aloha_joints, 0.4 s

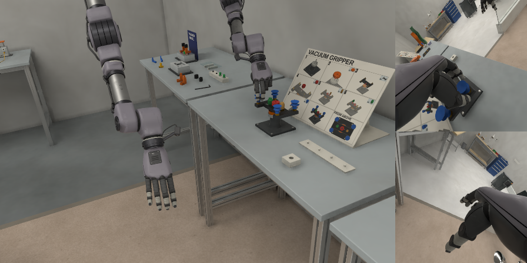R joints 43 -5 10 164 17 -164, 615 -96 43, 0 0 -100, 100 0 0, 96, tips 15 -12 123, 26 105 124, 5 106 125, -16 106 122, -40 102 103. L joints -50 29 118 13 -28 7, 218 360 131, 3 2 -100, -98 19 -3, 41, tips 15 -19 124, 23 -75 125, 5 -73 125, -12 -41 60, -27 -39 55. Torso joints 715. Base. Camera 1408 -143 640, -87 17 -46, 23 97 -8
[-0.866, 0.498, 2.057, 0.226, -0.480, 0.128, 0.42, 0.015, -0.019, 0.124, 0.023, -0.075, 0.125, 0.005, -0.073, 0.125, -0.012, -0.041, 0.060, -0.027, -0.039, 0.055, 0.753, -0.080, 0.174, 2.860, 0.292, -2.863, 1.00, 0.015, -0.012, 0.123, 0.026, 0.105, 0.124, 0.005, 0.106, 0.125, -0.016, 0.106, 0.122, -0.040, 0.102, 0.103, 0.715, 0.000, 0.000, 0.000]

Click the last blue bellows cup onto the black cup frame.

[-0.921, 0.567, 2.134, 0.155, -0.489, 0.263, 0.68, 0.015, -0.007, 0.124, 0.024, -0.087, 0.125, 0.005, -0.087, 0.125, -0.012, -0.040, 0.065, -0.027, -0.037, 0.058, 0.752, -0.080, 0.174, 2.860, 0.293, -2.863, 1.00, 0.015, -0.012, 0.123, 0.026, 0.105, 0.124, 0.005, 0.106, 0.125, -0.016, 0.106, 0.122, -0.040, 0.102, 0.103, 0.715, 0.000, 0.000, 0.000]
